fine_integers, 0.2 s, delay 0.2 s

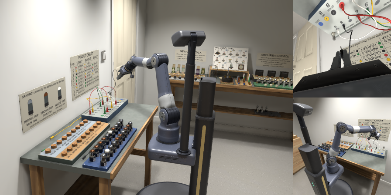R 545 -393 258, 67 -26 -70, 36 93 -1, 10. Base. Camera -168 1675 767, 21 -93 -29, -97 -23 3
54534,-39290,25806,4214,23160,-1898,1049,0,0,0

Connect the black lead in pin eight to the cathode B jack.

54632,-39307,23249,4159,23106,-1877,6,-4,0,0
